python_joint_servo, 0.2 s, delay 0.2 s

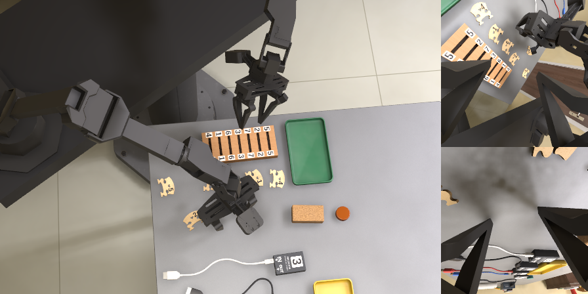R joints 33 43 76 -12 48 42, 543 -194 14, 27 -1 -96, 4 100 0, 66. L joints 53 31 78 12 29 -132, 415 -45 156, 31 -60 -74, -7 -79 61, 66. Camera 847 -496 1688, -26 22 -94, 63 78 1
right.servo_j([0.577, 0.755, 1.329, -0.215, 0.843, 0.738])
right.gripper.move(0.066)
left.servo_j([0.933, 0.545, 1.363, 0.208, 0.509, -2.308])
left.gripper.move(0.066)

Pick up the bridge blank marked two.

right.servo_j([0.573, 0.716, 1.353, -0.208, 0.862, 0.723])
